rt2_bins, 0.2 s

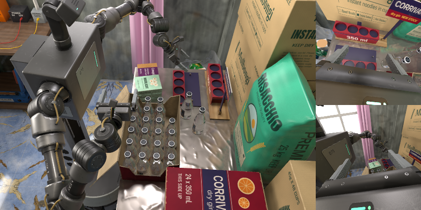R 328 -159 552, -11 99 -7, 99 12 11, 110. L 535 391 259, 74 2 -67, 8 -100 5, 110. Base. Camera 585 -768 1279, -11 62 -78, 98 20 1

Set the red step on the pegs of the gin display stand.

0 128 128 128 128 128 128 0 124 140 123 133 129 135 0 128 128 128
